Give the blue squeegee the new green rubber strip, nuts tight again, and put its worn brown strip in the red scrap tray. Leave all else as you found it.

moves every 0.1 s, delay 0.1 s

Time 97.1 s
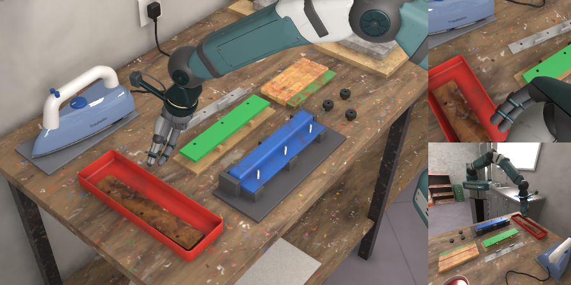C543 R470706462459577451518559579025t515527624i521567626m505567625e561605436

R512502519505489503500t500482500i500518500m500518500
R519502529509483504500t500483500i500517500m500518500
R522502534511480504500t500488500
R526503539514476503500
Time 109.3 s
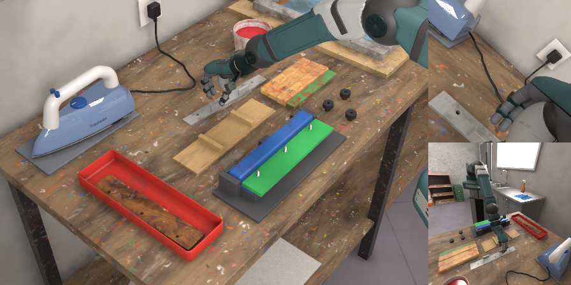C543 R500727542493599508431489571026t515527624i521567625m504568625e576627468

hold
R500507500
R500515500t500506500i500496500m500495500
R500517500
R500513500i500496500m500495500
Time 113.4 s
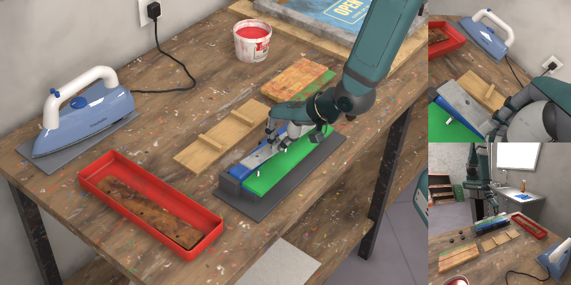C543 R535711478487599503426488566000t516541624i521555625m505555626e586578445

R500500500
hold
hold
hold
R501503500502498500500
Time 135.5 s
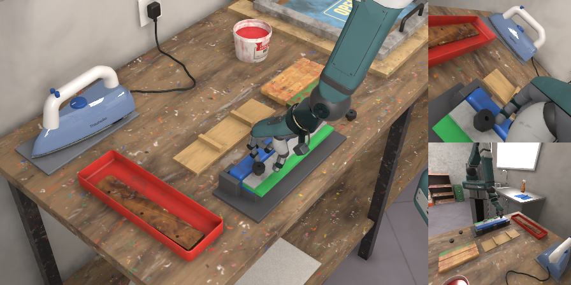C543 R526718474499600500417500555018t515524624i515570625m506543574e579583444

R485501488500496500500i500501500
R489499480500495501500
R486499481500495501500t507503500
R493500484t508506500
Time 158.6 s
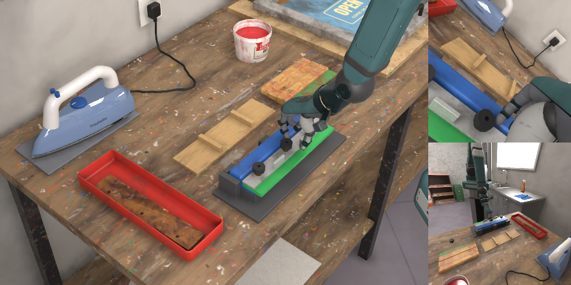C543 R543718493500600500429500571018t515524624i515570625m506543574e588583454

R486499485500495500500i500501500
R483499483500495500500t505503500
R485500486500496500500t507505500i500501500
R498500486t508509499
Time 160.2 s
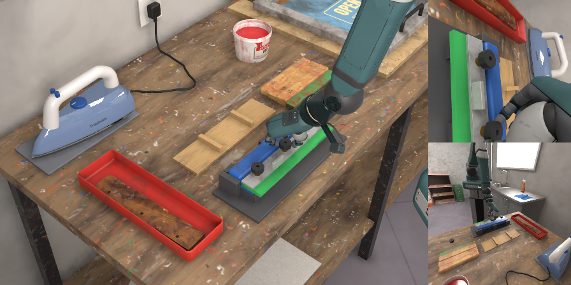C543 R539719489514591539401509514012t515529624i515569625m506544574e583584450

R501499506477538510500t501510497i502487497
R503499506478540512500m500500497
R504499505481540514500m500500497
R505500504483540516500m500500497
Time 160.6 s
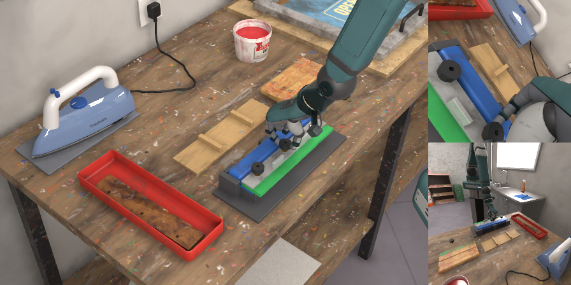C543 R539719489509600498422508562010t514530624i516566625m506544571e586583452

R506500503485540519500t503506499i500493499m500500497
R507501503487540523500t504508498i500492498m500500497
R507501502490535523500t504509498i500491498m500500497
R506501501493526520500t505511497i501489497m500500497
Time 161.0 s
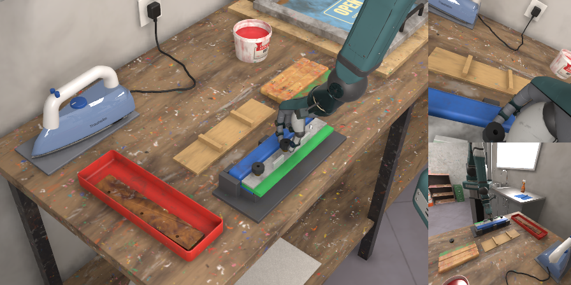C543 R540719490479596482459508591011t513529624i516566625m506544567e587584454

R505501500496517514500t502505499i500495499m500500499
R504501501498510509500t501500500i499500500m500500502
R502500501500501501500t501498500i500502500
R499499501502491492500t501497500i500503500
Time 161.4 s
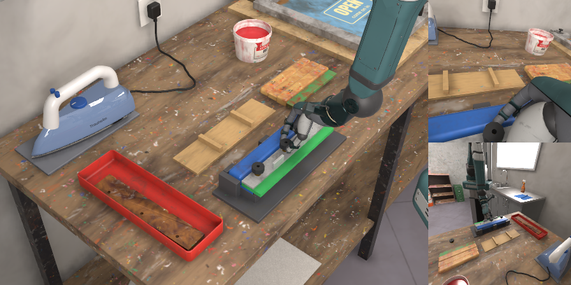C543 R540719490454588484483509598012t512528624i516567626m506544566e586586456

R496499501505480483500
R495498500508470477500
R494498500511463476500t500499500
R494499499513460478500
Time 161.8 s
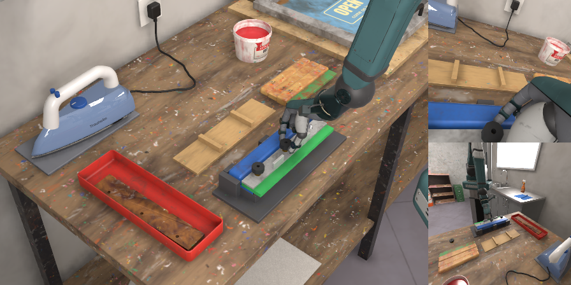C543 R540719490477596482461508592016t513526624i516569626m506544567e587584454

R495499497515459481500t501498500m500500503
R497500495518459483500m500500504
R498501495521459486500
R499501494523459488500
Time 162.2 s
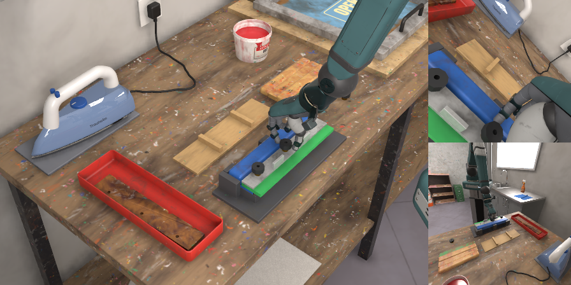C543 R539719490511599501419508558018t514524624i516570626m506544570e586583452

R499502494523464491500t501504501i499495500m500500504
R500502495520472494500
R501502496514482497500i500494500
R501501498507492499500t500505500i500498500
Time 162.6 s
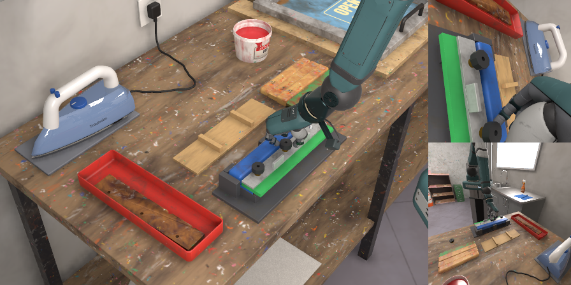C543 R539719489514591539401509515014t515526625i515568626m506543574e583583450

R500501500498503501500t500506500
R500500502488514502500t500502499i500496499
R500499504480526505500t501505498i501491498m500500499
R500499506475536508500t502509497i502486497m500500497
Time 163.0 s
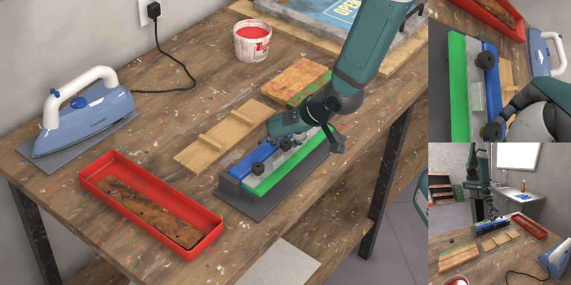C543 R539719489514591538402508515011t514529625i515567626m506543574e583584450

R502499506474544512500t502512497i502485496
R504500506476548516500m500500497
R506500505479547518500t506513497i502487496m500500497
R507500504484541518500t508513497m500500497
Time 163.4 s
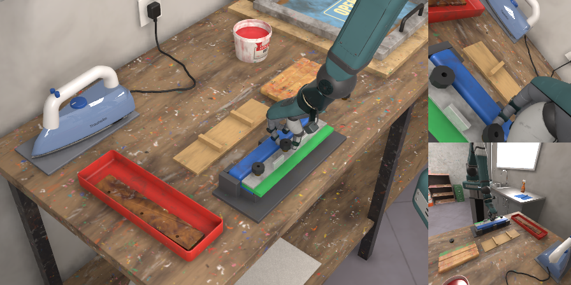C543 R539719489508600497424508564011t510528624i515565626m506544571e586583452

R507501503489532516500t511513497m500500497
R507501503493522512500
R506501502496514508500t502506499i500494499
R505501502498509505500t498500500i500499500m500500501
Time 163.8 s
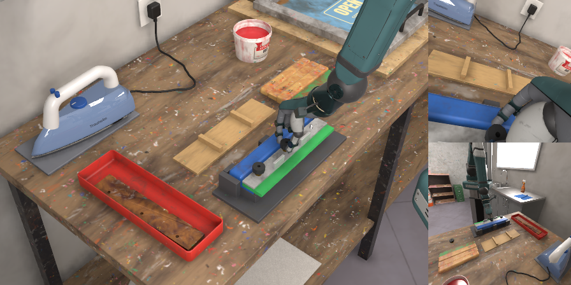C543 R539719489480596481458509591010t514529624i517565626m506544568e587584454

R504500501499505503500t498498500i500502500m500500502
Rt498496500i500504500
Rt500495500i500505500m500500502
Rt501496500i499504500m500500503
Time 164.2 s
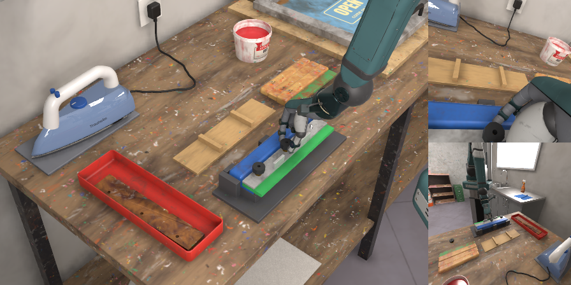C543 R540719490473595481466509594014t513527625i517567626m506544569e587584454

Rt502498500i499503499m500500504
Ri498502499
R499499500501498499500t501495500i499506499
R499492500506488495500i500504500m500500501
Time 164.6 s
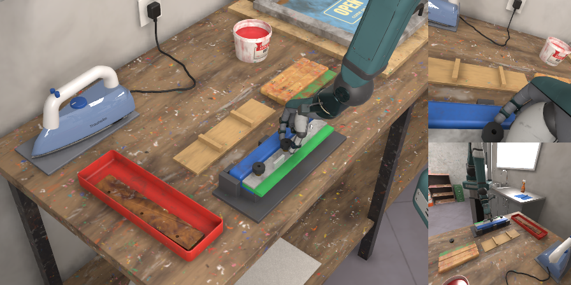C543 R540719490474595481466509594019t514523625i516571625m506543573e587584454

R499483501512478490500
R503478507515473487500
R509479515514475486500
R519486529510487490500
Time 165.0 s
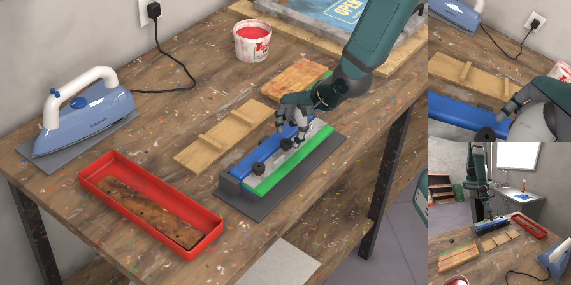C543 R541714491489599490444502583026t515518625i515575625m506543574e590580452

R529493542506499494500
R536499551502508497500
R539501554500512499500
R540501555500514500500
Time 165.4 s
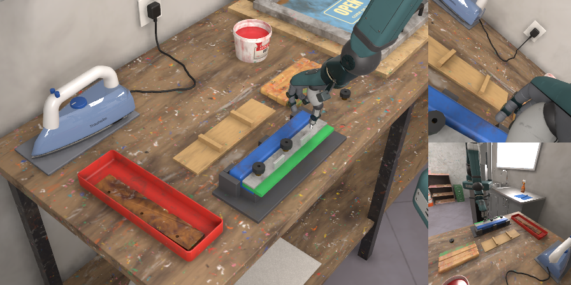C543 R551710507500600500438500579026t515518625i515575625m506543574e596578456

R541501556501513500500
R541501556501513500500
R542502556500512500500
R541503556500512500500
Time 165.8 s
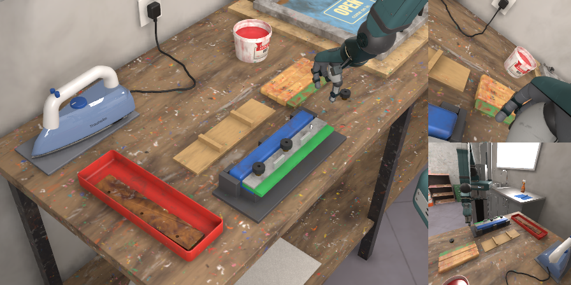C543 R567710529500600500454500589026t515518625i515575625m506543574e605582465

R540507554501511500500
R533521544501508500500
R524534531501506500500
R513539517
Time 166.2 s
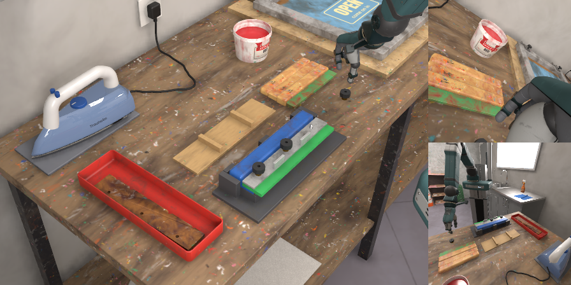C543 R581714550500600499468500595026t515518625i515575625m506543574e612591475

R506534507
R502521501
hold
hold
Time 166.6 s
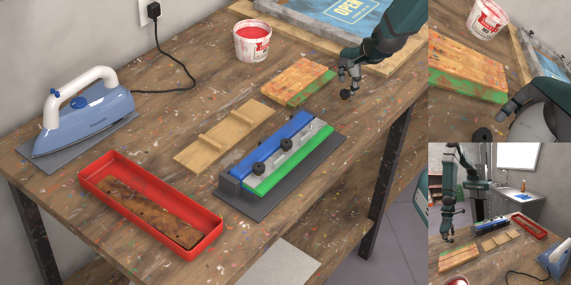C543 R585727555500600500470500595026t515518625i515575625m506543574e612602481

R500500499
hold
hold
hold
R501500500
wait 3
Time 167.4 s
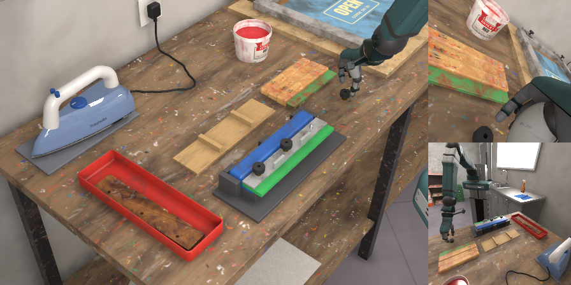C543 R585728555500600500470500595026t515518625i515575625m506543574e612602481

R499506499t501504499i500498500
R498512499t501508499i500494500m500500498
R498514500t500506500i499496500m500500501
R499511501i500496500m500500501
R500506500t500502500i500496500
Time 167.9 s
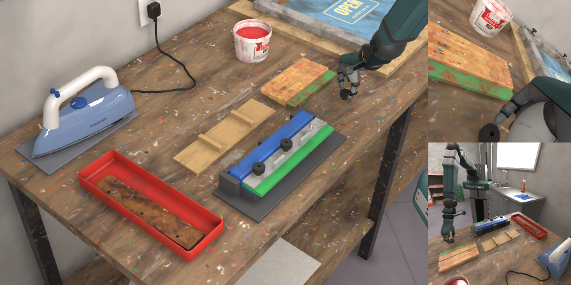C543 R584731555500600500470500595018t516524624i515571625m506543573e611605482

Rt500503500i500496500
Rt500504500i500496500
Ri500496500
Rt500504500i500496500
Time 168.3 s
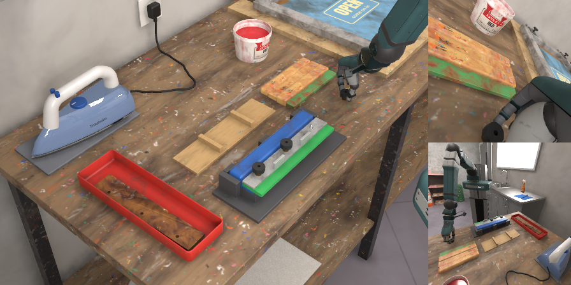C543 R584733555500600500470500595013t515527624i515567625m506543574e611606483

Rt500502499i500498499
Rt501506498i501494498m500500497
Rt501511497i502489497
R500499500m500500497
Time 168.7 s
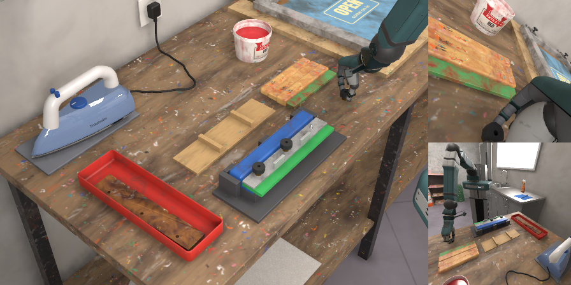C543 R584733555500600500470500595012t515528624i515566625m506543574e611606483

R500492500m500500497
R500482500m500500497
R500471500m500500497
R499463498m500500497
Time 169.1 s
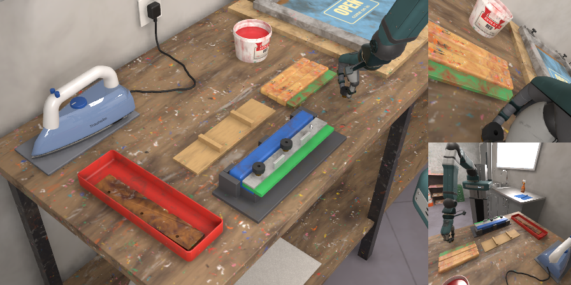C543 R584730555500600500470500595011t515529624i516565625m507544570e611603482

R493458489499498500500
R486459477499496500500m500500497
R477471463500493500500
R470486453500491500500m500500497
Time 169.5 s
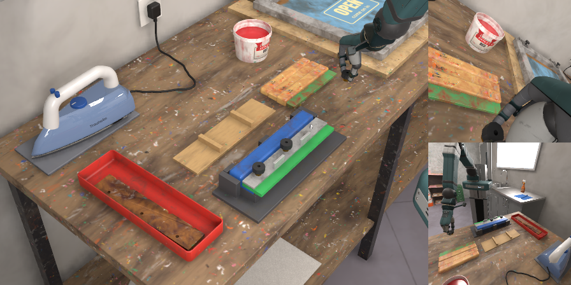C543 R581714550500600500468500595011t515529624i516565625m507544566e612590475

R466497447499490500500
R464500446499489500500
R465500447499489500500m500501499
R467500449499489500500
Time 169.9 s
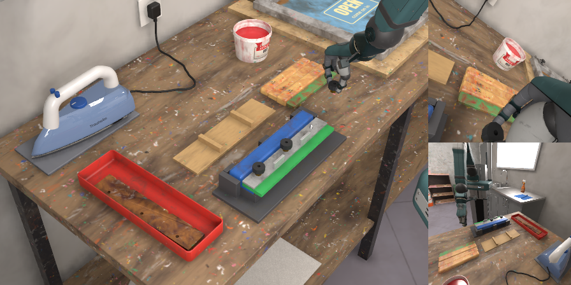C543 R567710527500600501453500588011t515529624i516565625m507544563e604580463

R471502456499490500500
R475506463499492500500
R483511476500495501500
R490515487500497501500
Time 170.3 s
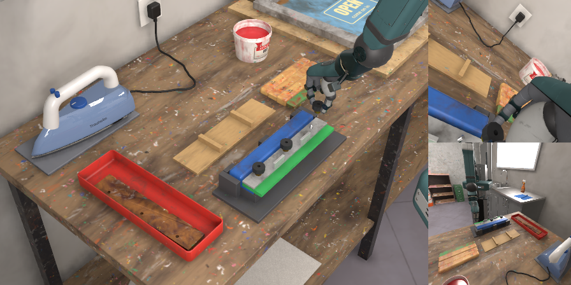C543 R558711512500600500443500582011t515529624i516565625m507545563e599579459

R496511495
hold
hold
hold
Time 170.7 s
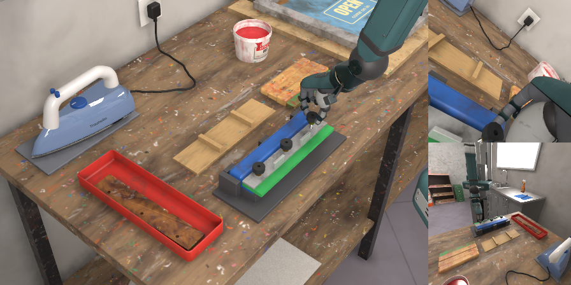C543 R556715509500600500441500581011t515529624i516565625m507545563e597581460

R500502500
R500503500
R500504500
R500503500
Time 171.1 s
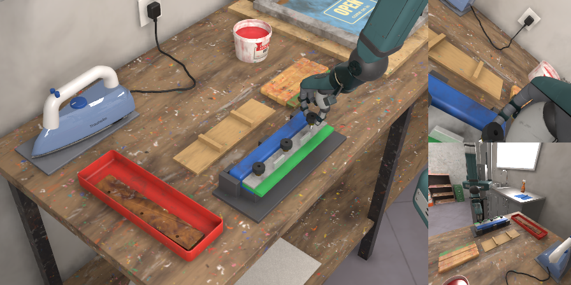C543 R556716509500600500441500581011t515529624i516565625m507545563e596582460

R500503500
R500503500t502510497
hold
hold
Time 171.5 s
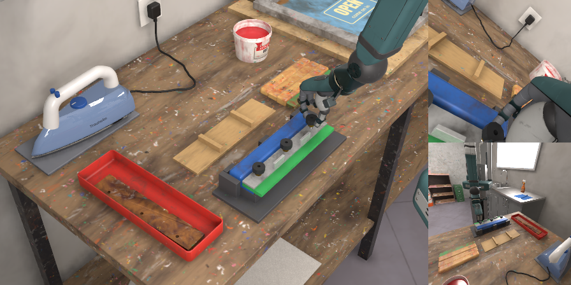C543 R556717509500600500441500581011t515529624i516565625m507545563e596583461

hold
R500502500
R500504500
R501503500499503501500
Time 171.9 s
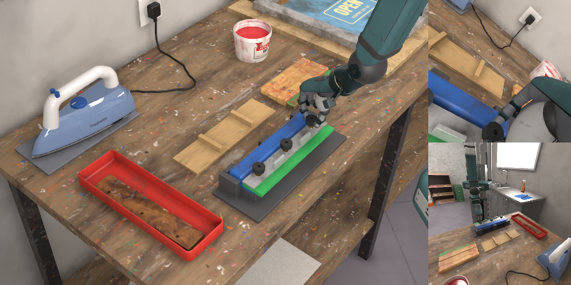C543 R556717509500600500441500581011t516529624i516565625m507545563e596583461

R501501500497507504500
R502501501495515509500
R504501501492524515500
R505501500492530521500
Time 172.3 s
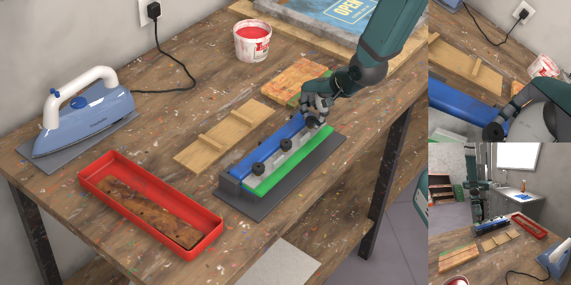C543 R556718509493600497450499587011t515529624i516565625m507545563e596584462

R505502500493531524500
R505502499495528525500
R505502499497523523500t502507499i500493498
R504502499499515516500t501502500i500497500
